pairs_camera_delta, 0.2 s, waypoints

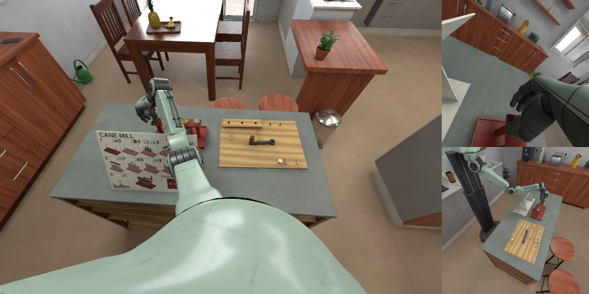R -355 -136 926, 0 56 83, -89 -38 26, 34, tips 19 30 149, 31 82 150, 8 83 150, -13 49 79. Base. Head 11 56. Camera 848, 0 -56 -83

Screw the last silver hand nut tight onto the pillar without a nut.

position x=+14 y=-11 z=+9 rotation rx=-0.3 ry=+0.1 rz=-0.1 grip=+1 thumb thumb_x=+1 thumb_y=+0 thumb_z=+0 middle middle_x=+0 middle_y=+0 middle_z=+0 ring ring_x=+0 ring_y=+0 ring_z=+0 | base forward=+0 left=+0 turn_left=+0.0
